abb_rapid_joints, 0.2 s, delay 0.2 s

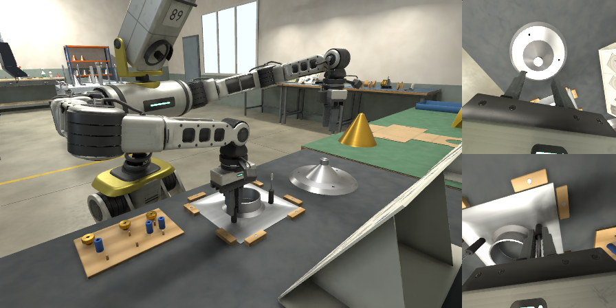R joints 93 21 -101 100 -88 80 -85, 409 -35 863, 0 0 -100, -27 -96 0, 14. L joints 107 49 -95 68 -82 101 -126, 523 362 1023, 0 0 -100, 57 -82 0, 53. Torso joints 357. Base. Camera 747 -508 1224, -55 76 -34, 81 58 -1
T_ROB_R: MoveAbsJ [93.2,20.7,-101.1,99.8,-88.5,79.7,-85.3], vmax, fine, tool0;
T_ROB_R: g_MoveTo 13.9;
T_ROB_L: MoveAbsJ [107.3,49.3,-95.2,68.1,-82.4,101.4,-125.9], vmax, fine, tool0;
T_ROB_L: g_MoveTo 52.5;
Set_torso [357.0];
Set_base [0.0,0.0,0.0];

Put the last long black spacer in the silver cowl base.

T_ROB_R: g_MoveTo 31.9;
Set_base [-0.2,0.0,0.0];
